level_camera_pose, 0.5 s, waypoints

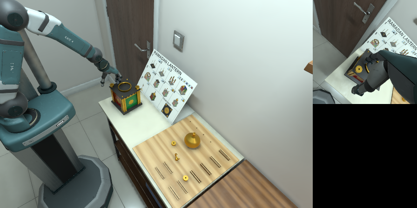R -252 749 858, -22 97 -10, 76 23 61, 79, tips 15 0 124, 24 94 125, 6 94 125. Base. Camera 943, 2 73 68, 100 -3 0
R437687464478597490576523561079t500500500i500500500m500500500 B500500500

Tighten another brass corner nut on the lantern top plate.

R435683461480582447531557576080
